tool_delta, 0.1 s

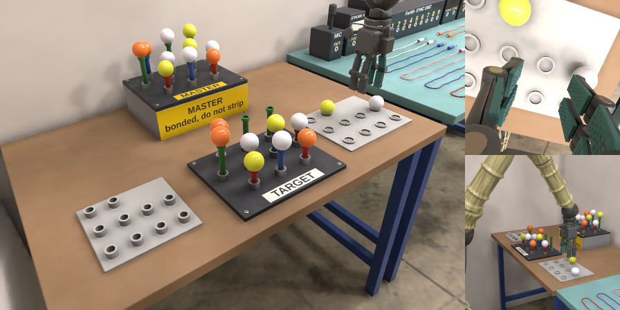R 351 407 932, -1 100 0, 83 1 56, 54. Camera 514, -2 56 83, 100 4 0

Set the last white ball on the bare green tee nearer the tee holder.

R503544515499500500500
